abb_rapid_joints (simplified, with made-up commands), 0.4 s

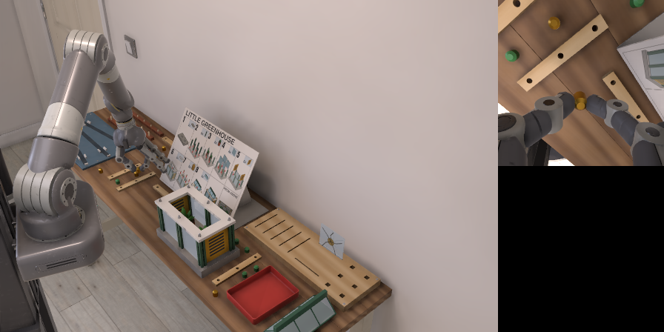R joints -57 50 11 94 -33 44 91, 329 529 920, 9 -2 -100, 93 -35 9, 10, tips 0 -18 175, 30 103 173, 0 15 178, -30 101 174. Torso joints 876. Camera 189 -1141 2026, 27 78 -57, 94 -34 -2
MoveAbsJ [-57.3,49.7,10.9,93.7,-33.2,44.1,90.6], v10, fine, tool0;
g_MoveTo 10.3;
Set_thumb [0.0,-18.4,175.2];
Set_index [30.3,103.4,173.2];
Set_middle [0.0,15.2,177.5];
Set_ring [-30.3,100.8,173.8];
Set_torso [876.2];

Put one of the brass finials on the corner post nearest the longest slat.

MoveAbsJ [-47.7,41.2,12.4,105.0,-33.5,40.9,85.7], v300, fine, tool0;
g_MoveTo 0.0;
Set_thumb [0.0,-8.3,171.6];
Set_index [30.3,108.4,169.0];
Set_middle [0.0,-0.4,171.4];
Set_ring [-30.3,94.3,176.8];
